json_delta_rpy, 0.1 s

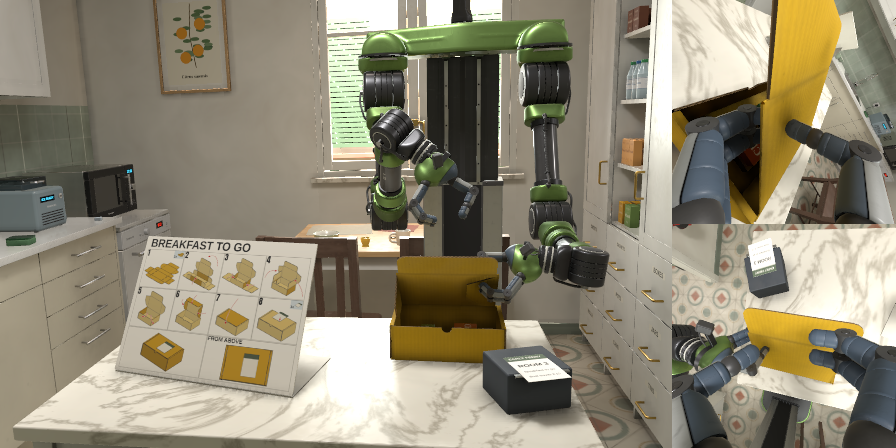R 604 -14 1153, 37 25 -89, 29 -95 -15, 48, tips 0 -33 129, 12 32 130, -12 32 130. L 571 44 1009, 32 -87 -38, -57 -50 65, 5, tips 0 10 127, 12 -11 130, -12 -12 130. Base. Camera 1839 40 1381, -96 -23 -18, -23 97 -4

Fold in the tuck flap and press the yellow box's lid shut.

{"right": {"position": {"x": 5.9, "y": 13.3, "z": -20.8}, "rotation": {"roll": -1.4, "pitch": -1.3, "yaw": -2.4}}, "left": {"position": {"x": -0.1, "y": 0.5, "z": 0.0}, "grip": 0.00}}
